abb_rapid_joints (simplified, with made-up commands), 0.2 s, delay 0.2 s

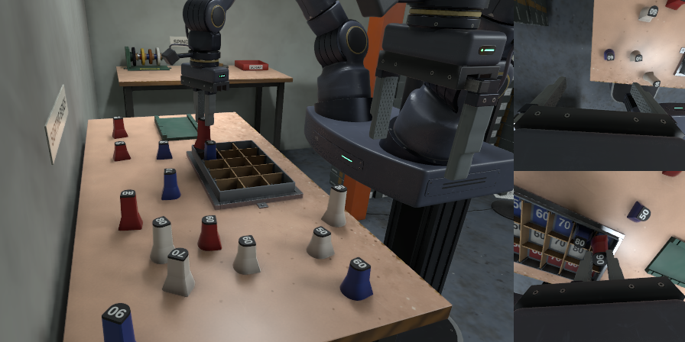R joints -9 34 4 106 -30 48 6, 446 -137 109, 1 0 -100, 47 -88 0, 22. L joints -1 2 -26 107 -19 65 -17, 341 400 229, 0 0 -100, 0 -100 0, 110. Torso joints 437. Base. Camera 644 700 364, -34 -85 -41, -93 35 5
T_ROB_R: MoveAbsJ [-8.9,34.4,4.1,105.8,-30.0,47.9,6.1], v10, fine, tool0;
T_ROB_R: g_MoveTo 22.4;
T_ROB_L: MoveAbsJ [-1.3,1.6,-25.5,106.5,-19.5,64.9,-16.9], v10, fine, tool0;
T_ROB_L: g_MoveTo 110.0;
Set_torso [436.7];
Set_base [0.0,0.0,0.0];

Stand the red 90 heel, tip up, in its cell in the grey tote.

T_ROB_R: MoveAbsJ [-3.9,27.4,11.7,119.4,-36.6,44.8,-22.5], v300, fine, tool0;
T_ROB_R: g_MoveTo 0.3;
